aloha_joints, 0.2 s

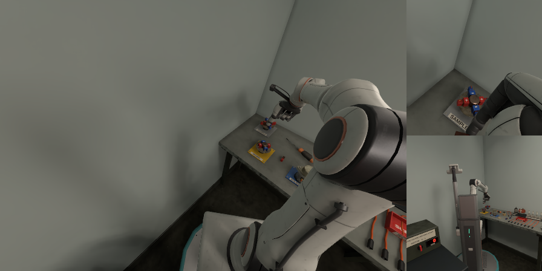R joints 17 9 103 -3 44 -1, 650 -123 971, -2 26 -97, 88 -46 -14, 0, tips 21 52 177, 23 79 179, 9 64 89, -14 60 80, -31 59 73. Torso joints 418. Base. Camera 20 167 1484, 67 10 -73, 14 -99 0
[0.305, 0.153, 1.794, -0.052, 0.766, -0.021, 0.00, 0.021, 0.052, 0.177, 0.023, 0.079, 0.179, 0.009, 0.064, 0.089, -0.014, 0.060, 0.080, -0.031, 0.059, 0.073, 0.418, 0.000, 0.000, 0.000]

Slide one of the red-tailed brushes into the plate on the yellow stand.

[0.328, 0.116, 1.829, 0.004, 0.725, -0.115, 0.00, 0.024, 0.071, 0.170, 0.027, 0.060, 0.171, 0.009, 0.064, 0.089, -0.015, 0.060, 0.080, -0.030, 0.059, 0.073, 0.418, 0.000, 0.000, 0.000]
